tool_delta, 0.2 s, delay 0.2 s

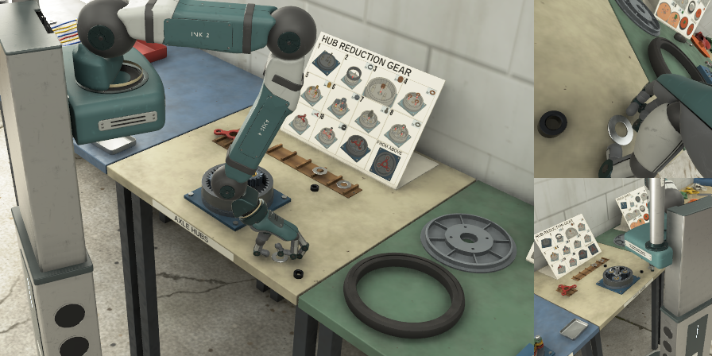R 63 1088 1371, 0 100 3, 99 0 -10, 29, tips 16 17 107, 16 77 107, 6 44 74. Base. Camera 1084, 2 54 84, 100 -3 0

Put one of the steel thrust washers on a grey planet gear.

R500500501500500500493t500505500i500495501m500500500
